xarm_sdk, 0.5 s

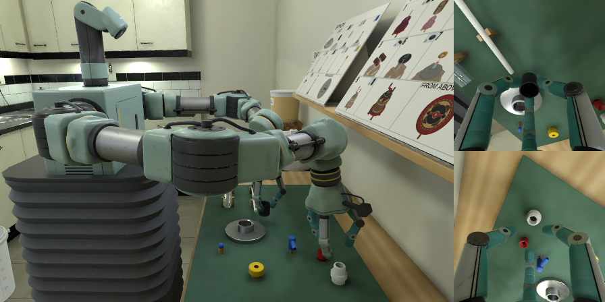R 615 -224 944, 17 0 -99, -99 0 -17, 50, tips 0 -33 147, 29 17 147, -28 16 147. L 485 11 926, 0 0 -100, 100 1 0, 29, tips 0 22 146, 19 -11 146, -19 -11 146. Base. Camera 407 -809 1324, -4 96 -27, 100 3 -2
right.set_servo_cartesian([614.6, -224.0, 944.1, -170.2, 0.1, -90.0])
right.set_gripper_position(299)
right.move_thumb(0.0, -33.1, 146.8)
right.move_index(28.7, 16.5, 146.6)
right.move_middle(-28.5, 16.5, 146.6)
left.set_servo_cartesian([484.6, 10.5, 926.0, 180.0, 0.2, 90.4])
left.set_gripper_position(171)
left.move_thumb(0.0, 22.5, 145.7)
left.move_index(19.5, -11.0, 145.6)
left.move_middle(-19.0, -11.1, 146.0)
base.move(0.0, 0.0, 0.0)

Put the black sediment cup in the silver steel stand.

right.set_servo_cartesian([614.2, -224.4, 944.3, -170.2, 0.1, -90.0])
right.set_gripper_position(302)
right.move_thumb(0.0, -32.9, 146.1)
right.move_index(28.9, 16.8, 146.9)
right.move_middle(-28.8, 16.7, 146.9)
left.set_servo_cartesian([427.3, -44.3, 943.4, 180.2, 0.6, 90.3])
left.set_gripper_position(83)
left.move_thumb(0.0, 13.4, 142.2)
left.move_index(8.1, -4.6, 140.3)
left.move_middle(-7.0, -4.2, 140.6)
base.move(0.0, 0.1, 0.0)
